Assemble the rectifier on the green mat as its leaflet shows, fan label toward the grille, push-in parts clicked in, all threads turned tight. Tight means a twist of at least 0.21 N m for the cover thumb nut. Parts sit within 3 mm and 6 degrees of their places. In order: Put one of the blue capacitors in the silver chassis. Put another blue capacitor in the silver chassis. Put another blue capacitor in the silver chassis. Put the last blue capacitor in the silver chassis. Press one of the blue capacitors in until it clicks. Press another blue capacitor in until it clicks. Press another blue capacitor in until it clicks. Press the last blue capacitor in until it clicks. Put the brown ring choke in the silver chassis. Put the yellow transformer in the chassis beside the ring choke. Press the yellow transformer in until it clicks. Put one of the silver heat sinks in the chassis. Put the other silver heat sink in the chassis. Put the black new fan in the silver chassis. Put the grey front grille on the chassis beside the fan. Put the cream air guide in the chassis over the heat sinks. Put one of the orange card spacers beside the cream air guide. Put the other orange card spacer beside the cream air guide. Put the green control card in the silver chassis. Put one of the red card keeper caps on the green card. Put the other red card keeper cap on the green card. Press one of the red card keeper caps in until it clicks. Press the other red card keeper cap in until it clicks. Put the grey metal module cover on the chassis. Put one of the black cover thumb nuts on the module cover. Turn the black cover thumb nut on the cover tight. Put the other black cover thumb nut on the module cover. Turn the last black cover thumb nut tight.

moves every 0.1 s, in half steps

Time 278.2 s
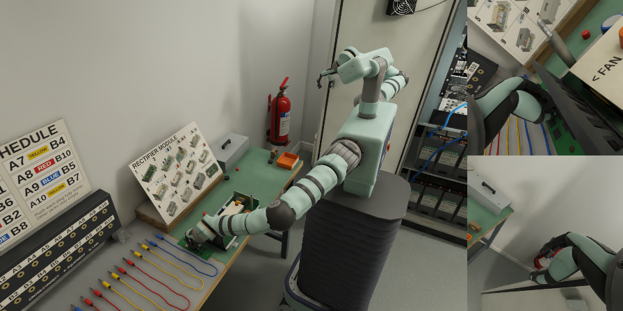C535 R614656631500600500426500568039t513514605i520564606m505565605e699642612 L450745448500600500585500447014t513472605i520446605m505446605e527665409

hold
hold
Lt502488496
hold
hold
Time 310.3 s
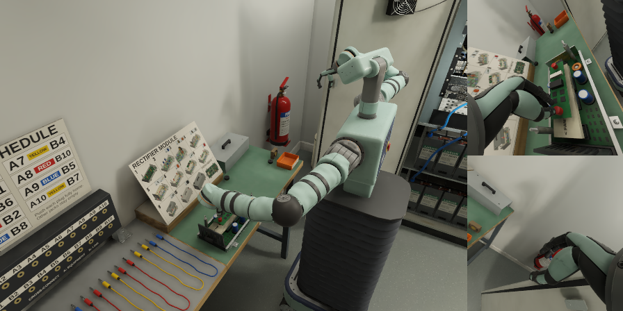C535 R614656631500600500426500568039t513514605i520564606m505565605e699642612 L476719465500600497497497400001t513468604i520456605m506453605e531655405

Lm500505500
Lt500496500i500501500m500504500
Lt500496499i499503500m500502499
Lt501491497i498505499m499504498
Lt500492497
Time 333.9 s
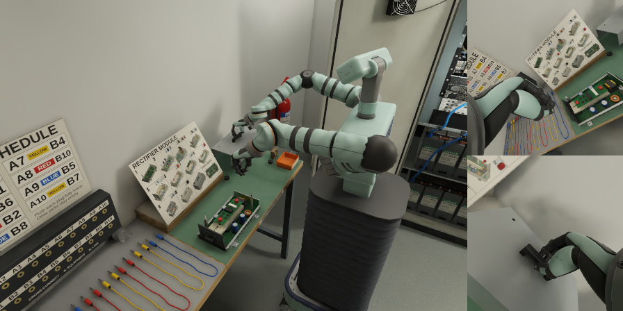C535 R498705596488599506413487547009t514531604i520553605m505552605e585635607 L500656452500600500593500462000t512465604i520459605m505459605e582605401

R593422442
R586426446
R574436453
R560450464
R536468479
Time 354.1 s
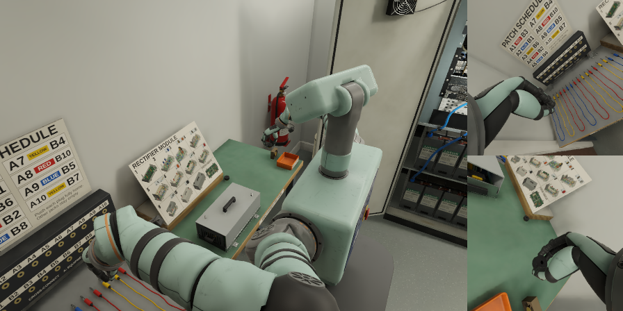C535 R537711580500600501400500505020t513522604i520555605m506555605e590637522 L431633341500600500593500462000t512465604i520459605m505458605e512579290

R476492424498428499500
R476494432498428499500
R478496438498426501500
R478496440498426501500
R481496441500428500500
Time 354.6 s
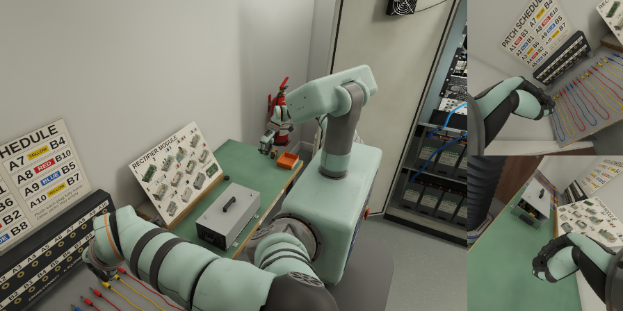C535 R531710562500600500419500441020t513522604i520555605m506555605e584637523 L430633341500600500593500462000t512465604i520459605m505458605e512579290

R481496441500426500500
R481496443498426499500
R482496447498428499500
R482496447500428500500
R482496445500426500500
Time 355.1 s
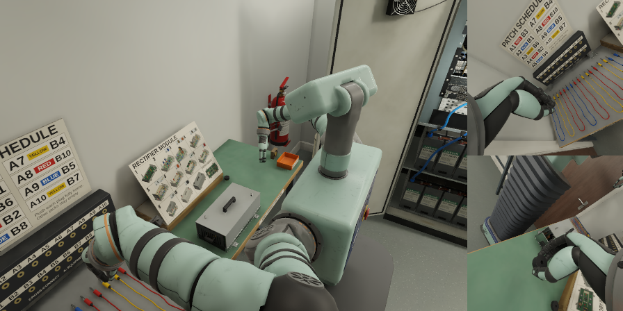C535 R526710546500600500482500402020t513522604i520555605m506555605e574636523 L430633341500600500593500462000t512465604i520459605m505458605e512579290

R482496447500426500500
R482496447499428498500
R484496446499428498500
R484496446500428500500
R482496447498430501500
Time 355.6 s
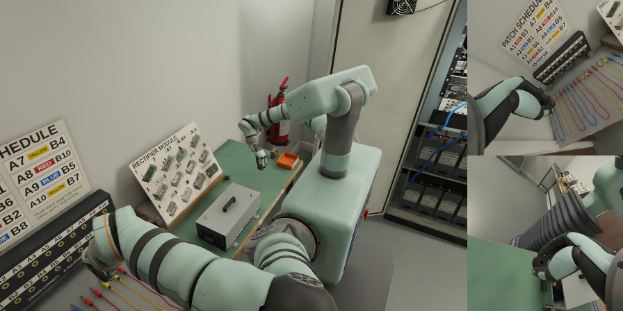C535 R522710533500600501544500410020t513522604i520555605m506555605e564632523 L430633341500600500593500462000t512465604i520459605m505458605e512579290

R482496447498430499500
R484496444500428500500
R483496442500428500500
R482496439500430500500
R482496437500430500500
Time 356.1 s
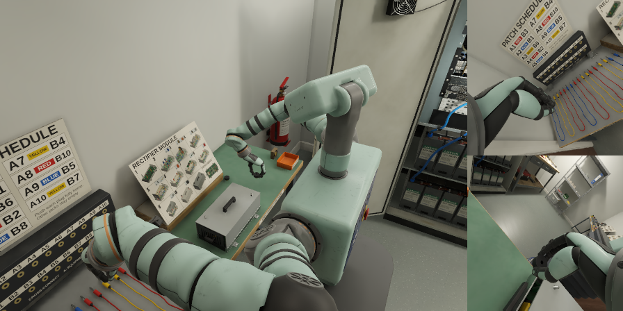C535 R516710517500600500591500458020t513522604i520555605m506555605e554628520 L430633341500600500593500462000t512465604i520459605m505458605e512579290

R479496433500430500500
R477498430500434500500
R477500430498440501500
R481506441498454499500
R488512458500472500500
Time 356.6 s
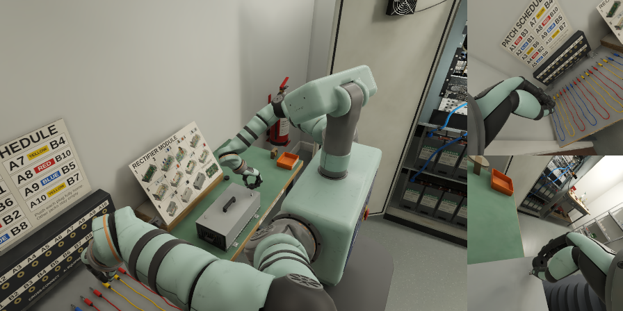C535 R510712498501600500598499518020t513522604i520555605m506555605e541626515 L430633340500600500593500462000t512465604i520459605m505458605e512579290

R495512474500486500500
hold
R504500499
hold
R502498501501500502500
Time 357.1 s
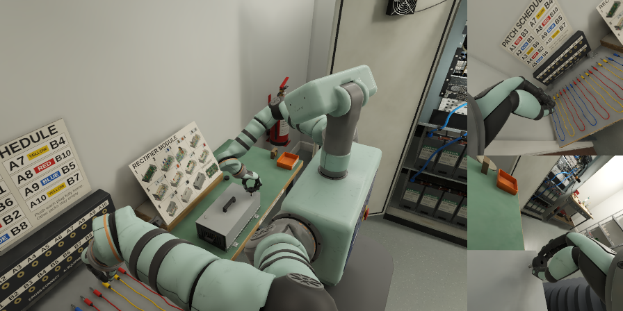C535 R509713496501600500598499522020t513522604i520555605m506555605e539627513 L430633340500600500593500462000t512465604i520459605m505458605e512579290

Rt502519494i499490497
hold
hold
hold
R504498501
hold
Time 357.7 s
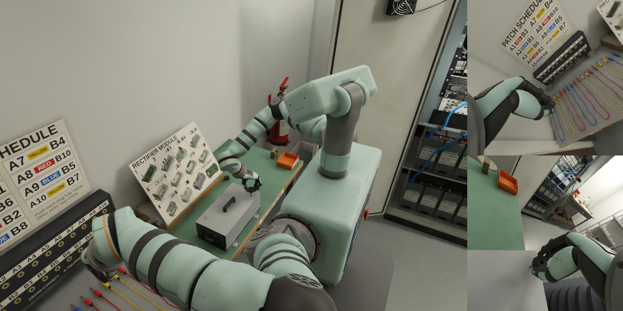C535 R509713496500600500598500522020t513522604i521554605m506555605e539627514 L430633340500600500593500462000t512465604i520459605m505458605e512579290

hold
hold
R502500499
R502502499
R504504499
R504506499
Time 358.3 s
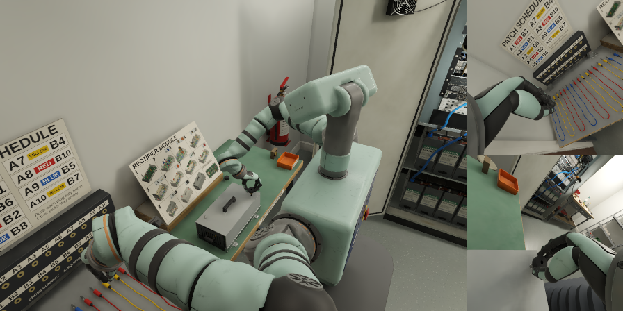C535 R510714496500600500598500522020t513522604i521554605m506555605e539628513 L430633340500600500593500462000t512465604i520459605m505458605e512579290

R502506501
R502506501498500501500
R504510499
R502514499
R502510501
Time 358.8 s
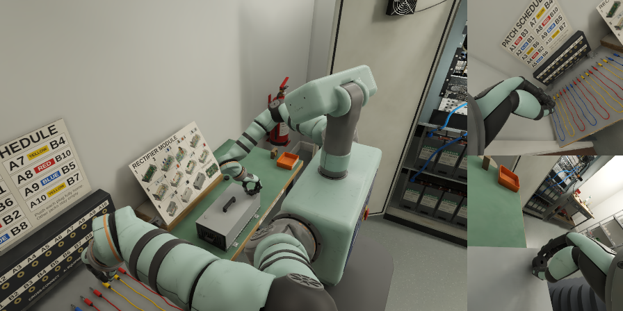C535 R510718496500600499598500522020t513522604i521555605m506555605e538630513 L430633340500600500593500462000t512465604i520459605m505458605e512579290

hold
hold
R502500499t503524491i497487496m499489496e490488495
Rt503526490m499488495e473466485
R502500499500498500500i497486495e462452476
